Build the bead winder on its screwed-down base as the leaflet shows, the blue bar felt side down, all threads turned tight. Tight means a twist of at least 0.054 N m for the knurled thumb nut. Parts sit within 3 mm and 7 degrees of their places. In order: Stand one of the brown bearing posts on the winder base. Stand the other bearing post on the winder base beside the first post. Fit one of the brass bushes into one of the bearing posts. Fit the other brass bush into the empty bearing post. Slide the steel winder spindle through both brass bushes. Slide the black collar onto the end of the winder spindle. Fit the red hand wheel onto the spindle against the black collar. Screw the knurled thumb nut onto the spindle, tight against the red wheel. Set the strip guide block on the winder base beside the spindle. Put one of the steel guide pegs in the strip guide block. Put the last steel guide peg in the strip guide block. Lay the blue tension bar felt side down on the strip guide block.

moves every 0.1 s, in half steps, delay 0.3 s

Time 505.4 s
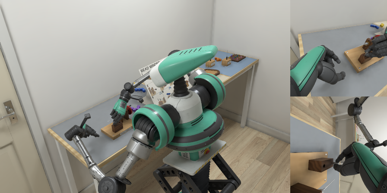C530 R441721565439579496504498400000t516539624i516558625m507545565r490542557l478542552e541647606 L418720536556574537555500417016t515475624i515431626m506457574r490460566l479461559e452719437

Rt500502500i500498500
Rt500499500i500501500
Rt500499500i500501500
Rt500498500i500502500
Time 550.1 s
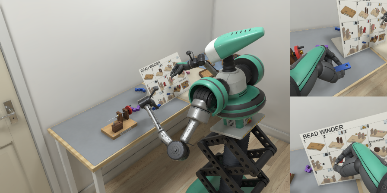C530 R536693648431566472462499592000t515537624i516555626m506544564r490542558l478541553e641721648 L504718592556574537556500417007t516470624i516441625m506456566r490458558l479459553e527720488

B487558500
B487558500
B487558500
B487557500
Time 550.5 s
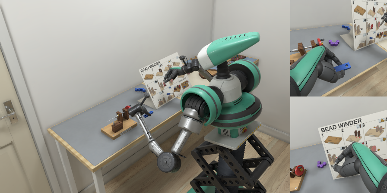C530 R523693629431566472462499593000t515537624i516555626m506544564r490542558l478541553e628721628 L490719573556574537555500417007t516470624i516441625m506456566r490458558l479459553e514720468

B487556500
B487554500
B488551500
B489547500
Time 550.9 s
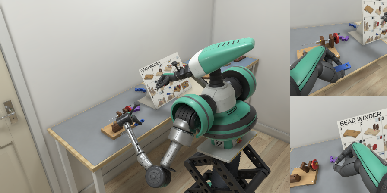C530 R509693608431567472462499592000t515537624i516555626m506544564r490542558l478541553e614721608 L477719553556574537555500417007t516470624i516441625m506456566r490458558l479459553e500720448

B490544500
B491540500
B492536500
B493532500
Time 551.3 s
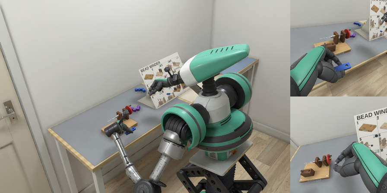C530 R497693590431567472462499593000t515537624i516555626m506544564r490542558l478541553e602721590 L465718534556574537555500417007t516470624i516441625m506456566r490458558l479459553e488720429

B494527500
B495521500
B497515500
B498510500
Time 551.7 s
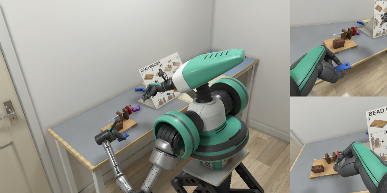C530 R488693577431567472462499593000t515537624i516555626m506544564r490542558l478541553e593721577 L456719521556574537555500417007t516470624i516441625m506456566r490458558l479459553e479720416

hold
hold
hold
hold
